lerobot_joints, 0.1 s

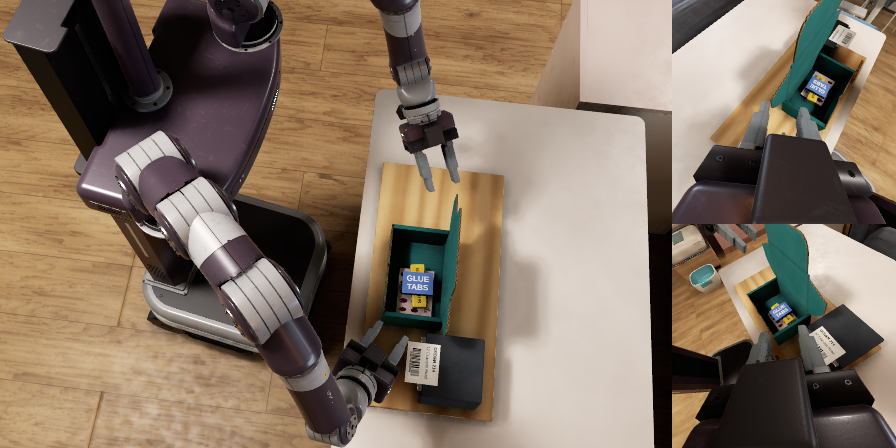R joints 36 60 7 87 -123 -69 27, 469 -266 195, 20 82 -54, 97 -25 -2, 40. L joints 1 21 59 88 -60 -45 7, 481 62 178, 50 -60 -63, -80 -59 -8, 40. Torso joints 754. Base. Camera 486 -623 1521, -12 37 -92, 95 30 0
{"right_j1.pos": 35.5, "right_j2.pos": 60.1, "right_j3.pos": 7.0, "right_j4.pos": 87.4, "right_j5.pos": -123.3, "right_j6.pos": -69.3, "right_j7.pos": 26.6, "right_grip.pos": 43, "left_j1.pos": 1.4, "left_j2.pos": 21.2, "left_j3.pos": 59.5, "left_j4.pos": 87.8, "left_j5.pos": -60.1, "left_j6.pos": -44.9, "left_j7.pos": 7.2, "left_grip.pos": 43, "t1.pos": 753.7, "forward.pos": 0.0, "left.pos": 0.0, "turn_left.pos": 0.0}

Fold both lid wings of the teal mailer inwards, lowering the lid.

{"right_j1.pos": 29.1, "right_j2.pos": 67.5, "right_j3.pos": 1.7, "right_j4.pos": 74.1, "right_j5.pos": -128.2, "right_j6.pos": -73.9, "right_j7.pos": 35.1, "right_grip.pos": 43, "left_j1.pos": 4.5, "left_j2.pos": 28.4, "left_j3.pos": 50.5, "left_j4.pos": 84.8, "left_j5.pos": -78.7, "left_j6.pos": -46.5, "left_j7.pos": 18.0, "left_grip.pos": 43, "t1.pos": 753.7, "forward.pos": -0.2, "left.pos": -0.1, "turn_left.pos": 0.0}
